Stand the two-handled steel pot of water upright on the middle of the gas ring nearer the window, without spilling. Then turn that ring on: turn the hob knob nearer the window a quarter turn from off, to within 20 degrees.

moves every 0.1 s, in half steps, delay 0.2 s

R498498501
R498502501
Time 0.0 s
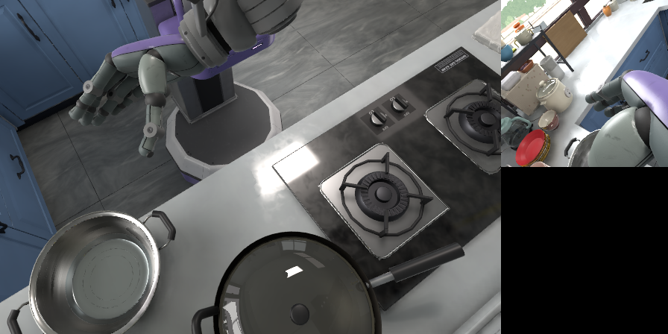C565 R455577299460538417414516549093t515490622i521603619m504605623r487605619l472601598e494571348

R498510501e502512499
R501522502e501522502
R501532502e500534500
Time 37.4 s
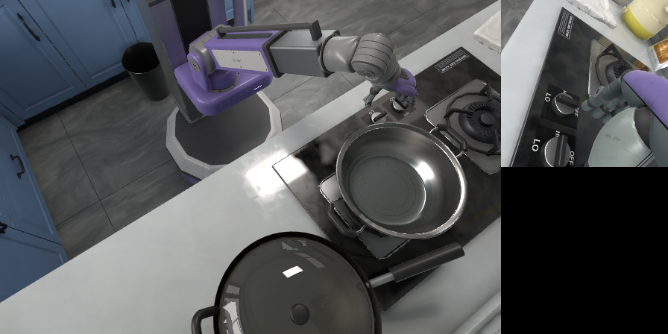C565 R581669376500600500596500527075t515502622i521592622m504592622r487593620l472593603e539632379

hold
hold
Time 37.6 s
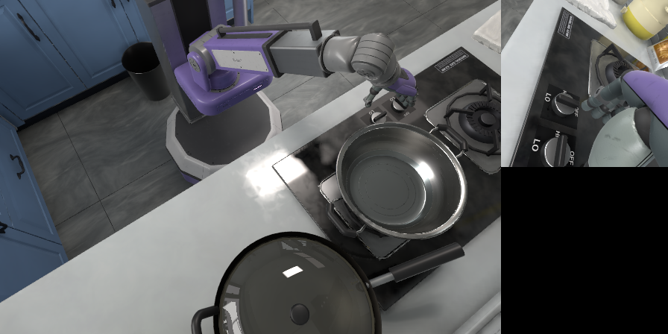C565 R581669376500600500596500527075t515502622i521592622m504592622r487593620l472593603e539632379

hold
hold
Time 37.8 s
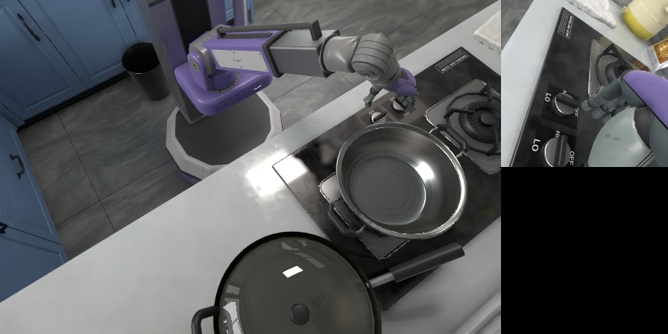C565 R581669376500600500596500527075t515502622i521592622m504592622r487593620l472593603e539632379

hold
hold
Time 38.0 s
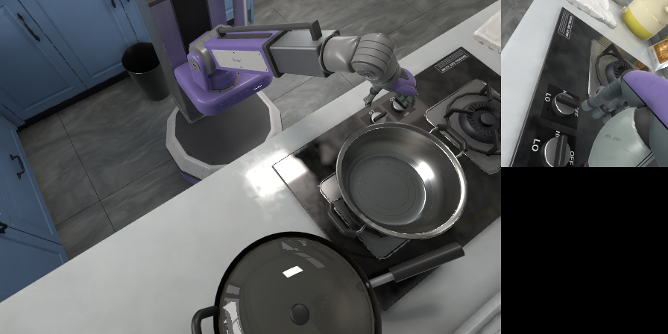C565 R581669376500600500596500527075t515502622i521592622m504592622r487593620l472593603e539632379

done
